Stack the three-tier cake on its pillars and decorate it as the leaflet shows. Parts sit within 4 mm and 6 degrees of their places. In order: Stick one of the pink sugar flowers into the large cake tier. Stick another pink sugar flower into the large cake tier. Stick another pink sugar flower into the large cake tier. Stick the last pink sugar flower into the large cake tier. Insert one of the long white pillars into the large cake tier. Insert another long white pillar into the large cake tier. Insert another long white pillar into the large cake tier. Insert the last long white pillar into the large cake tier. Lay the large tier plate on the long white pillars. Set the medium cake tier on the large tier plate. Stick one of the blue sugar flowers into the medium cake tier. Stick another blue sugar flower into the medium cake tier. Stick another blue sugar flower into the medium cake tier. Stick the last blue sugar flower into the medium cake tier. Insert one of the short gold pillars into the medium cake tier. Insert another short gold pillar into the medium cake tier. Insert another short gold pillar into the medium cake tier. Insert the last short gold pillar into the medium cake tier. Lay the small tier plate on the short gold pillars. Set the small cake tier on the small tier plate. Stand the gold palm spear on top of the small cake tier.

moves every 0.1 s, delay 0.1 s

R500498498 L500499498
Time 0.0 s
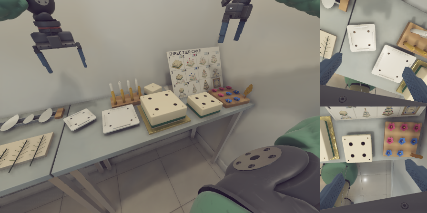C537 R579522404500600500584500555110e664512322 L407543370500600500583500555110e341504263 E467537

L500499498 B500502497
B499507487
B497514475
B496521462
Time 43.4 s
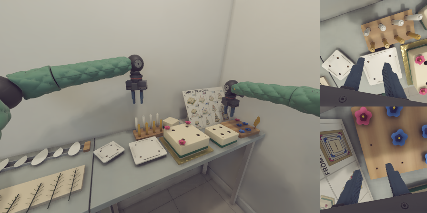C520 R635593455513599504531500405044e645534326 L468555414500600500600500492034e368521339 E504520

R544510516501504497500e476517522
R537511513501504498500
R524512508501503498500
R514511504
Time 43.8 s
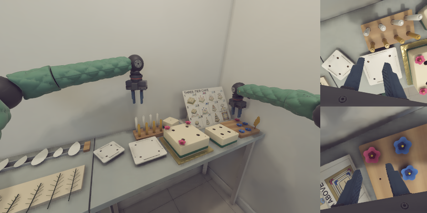C520 R650599461516599504526500403044e641538330 L468555414500600500600500492034e367521339 E504520

R504505501
R501501499
hold
hold
hold
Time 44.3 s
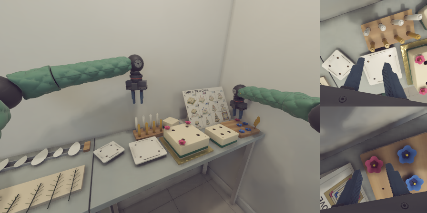C520 R652601462517599505526500403044e640540331 L468555414500600500600500492034e367521339 E504520

R498498498
R497497498
hold
hold
hold
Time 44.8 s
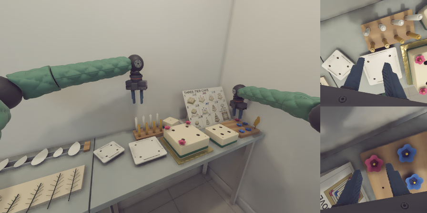C520 R651600461517599505525500403044e640539331 L468555414500600500600500492034e367521339 E504520

R502502498
R505507498
R505509499
R503509499500501500500
R500508499
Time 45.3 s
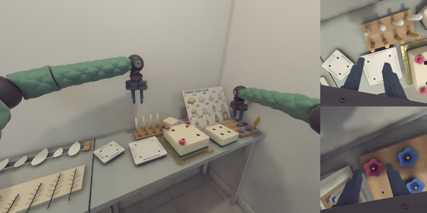C520 R653604461517599504526500403044e640542331 L468555414500600500600500492034e367521339 E504520

R500508498
R499506498
R499503498
hold
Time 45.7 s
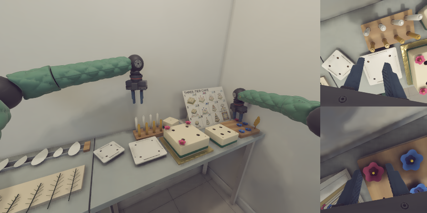C520 R653608461517599504525500403044e641543331 L468555414500600500600500492034e367521339 E504520

R499498499
R499498499500500500481
hold
hold
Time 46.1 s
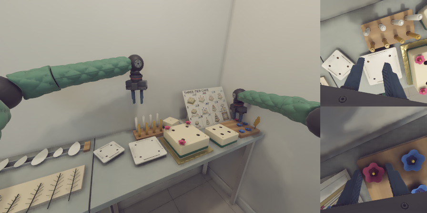C520 R653608462516599504525500403036e641543331 L468555414500600500600500492034e367521339 E504520

hold
hold
hold
hold
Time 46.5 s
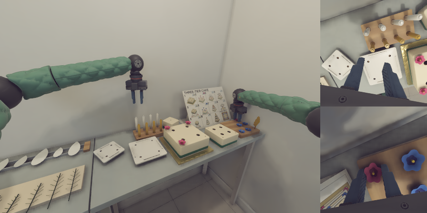C520 R653608462516599504525500403028e641543331 L468555414500600500600500492034e367521339 E504520

R499486498
R498473497500499499500
R494459494500498499500
R488453489500495500500
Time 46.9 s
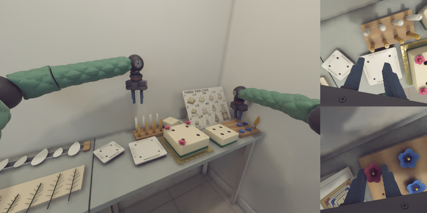C520 R653599461517598504526500403028e641539330 L468555414500600500600500492034e367521338 E504520

R477456481500491500500
R467464474500487500500
R460475468500484500500e517486482
R458483466499482501500e516489481
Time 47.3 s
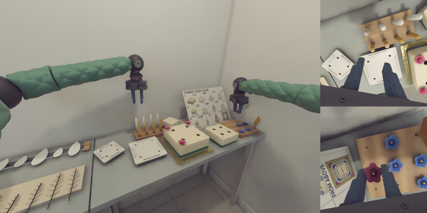C520 R641585451517598508542500409028e650529320 L468555414500600500600500492034e367521339 E504520

R456490465499482501500e514493484
R455494465499482501500
R454496464500481500500
R454496464500481500500
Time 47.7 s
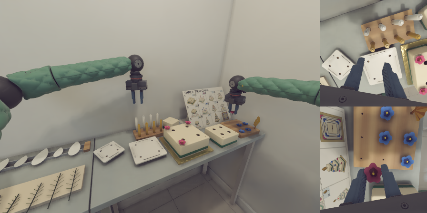C520 R623582437514598512564500424028e659526310 L468555414500600500600500492034e367521339 E504520

R455496464499482501500
R454496464499482501500e505500494
R453496463499481500500e503498495
R453496463499481500500e502498497
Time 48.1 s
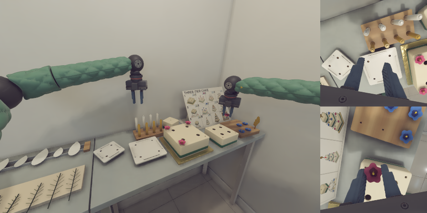C520 R605581423511598515582500443028e663524305 L468555414500600500600500492034e367521339 E504520

R454496463499481501500e501500499
R455496464500482501500
R454496464500481500500
R454496464499481500500
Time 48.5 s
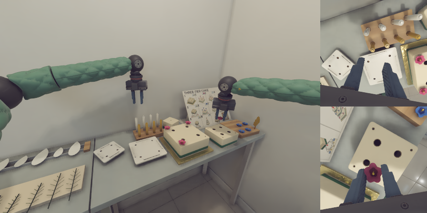C520 R586580408506598517594500467028e665523302 L468555414500600500600500492034e368521339 E504520

R455498465499482501500e495498506
R455499464499482501500e494496506
R459501467500483500500
R466504472500486500500
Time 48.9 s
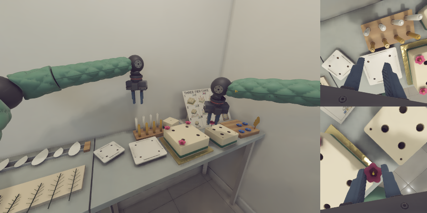C520 R569580394502598518600500491028e664521302 L468555414500600500600500492034e368521339 E504520

R476507481499490500500
R486509489499494501500
R493506494
hold
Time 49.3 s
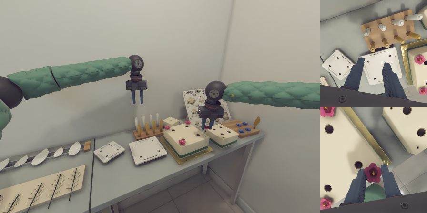C520 R562583388500599517600500502028e664523304 L468555414500600500600500492034e368521339 E504520

R500498499
hold
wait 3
R500499500
hold
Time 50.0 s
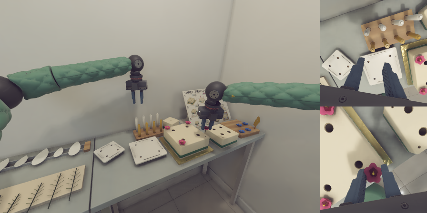C520 R562583389499599517600500501028e664523304 L468555414500600500600500492034e368521339 E504520

R500499499
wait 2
R500502497
R500507495
R500509495501500499500
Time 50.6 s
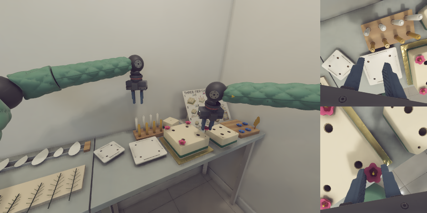C520 R562584388499599517600500501028e664524303 L468555414500600500600500492034e368521339 E504520

R500509496
R500508498
R500509498
R500509499
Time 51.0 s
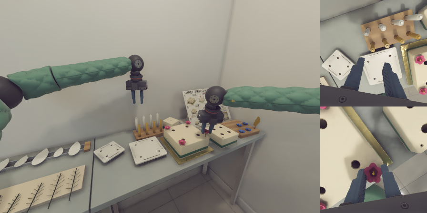C520 R562589387500598518600499501028e665526304 L468555414500600500600500492034e368521339 E504520

R499509499
R499507499e497502505
R500505499
R500501499
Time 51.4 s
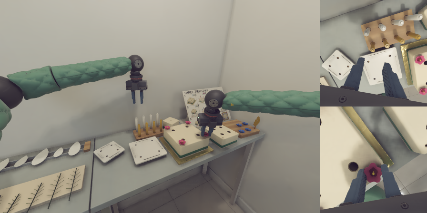C520 R562593387500598518600500501028e665526304 L468555414500600500600500492034e368521339 E504520

hold
hold
R500499499500500500516
hold
hold
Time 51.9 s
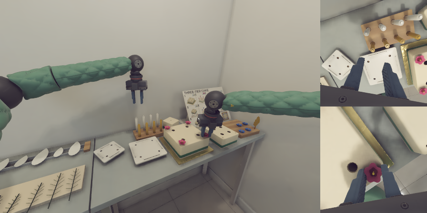C520 R563593387500598518600500501029e665526304 L468555414500600500600500492034e368521339 E504520

hold
R499498499
hold
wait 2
R500486499 L508504506
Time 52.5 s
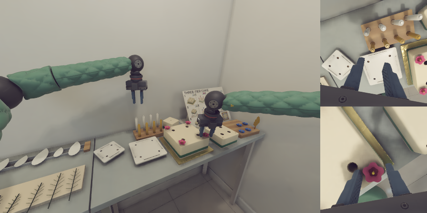C520 R562593387500598518600500501044e665526304 L468555414500600500600500492034e368521339 E504520

R504474499499499500540 L518510515
R519469501498495500540 L529518525
R536476503496490500540 L535521531e543509527
R549487504494486500540e516508482 L540525533500501500500e548510528
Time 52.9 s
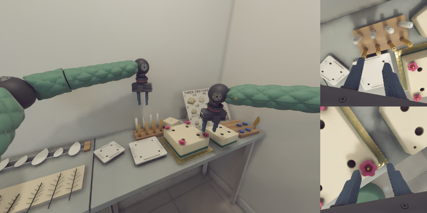C520 R570583388499599515600500509069e668525299 L479562424500600500600500492034e379523347 E504520

R555500504493485499539e516512483 L539525533e549513527
R555509503494485498500e514515485 L533525529e545516524
R554513503494485498500e512517487 L528525525e541517521
R548514503495486498500e509515491 L518521517e530515515
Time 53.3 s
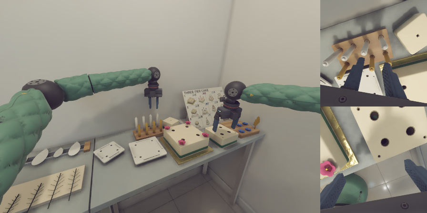C520 R592586390498600505595500530108e675530290 L493573436500600499600500491034e395527355 E504520

R540515503496488498500e506512495 L509516509
R527515501497492498500 L503508503
R515513500498496498500
R505507500
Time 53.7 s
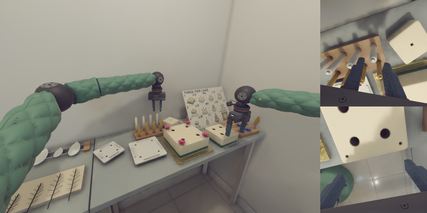C520 R605593391500600500591500542108e678534287 L495578439500600500600500491034e398529357 E504520

hold
R499499499500500500500 L499499499
hold
hold
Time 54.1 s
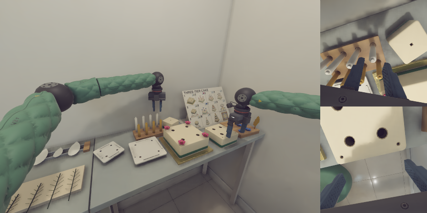C520 R605594391500600500591500542108e678535287 L495578439500600500600500491034e398529357 E504520

hold
R498498499 L498498499
R497497499
hold
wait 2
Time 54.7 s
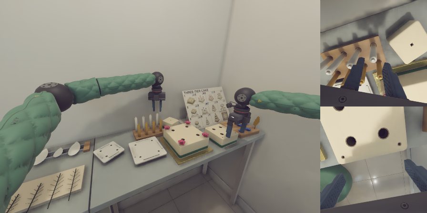C520 R605593391500600500591500542108e678534287 L495578439500600500600500491034e398529357 E504520

L498505498
L498512497
L498520497
L499522498
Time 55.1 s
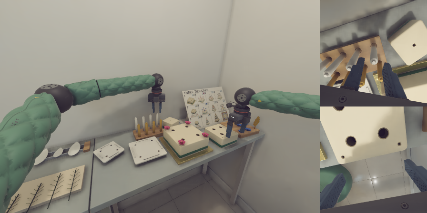C520 R605593391500600500591500542108e677534287 L495583439500600500600500491034e397532357 E504520

L499518499
L499511499
L499504499
L499500499
